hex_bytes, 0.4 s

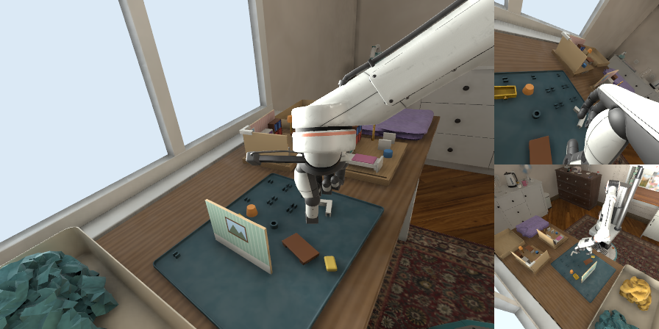R 96 398 492, 0 100 2, 20 -2 98, 30, tips 23 31 157, 23 102 158, 9 62 105, -14 57 94, -31 56 84. Base. Camera 486, -7 47 88, 99 14 0

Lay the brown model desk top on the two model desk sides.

8B66DB8678187D6D64C7F800800800800800800800800800800800800800800800800800800
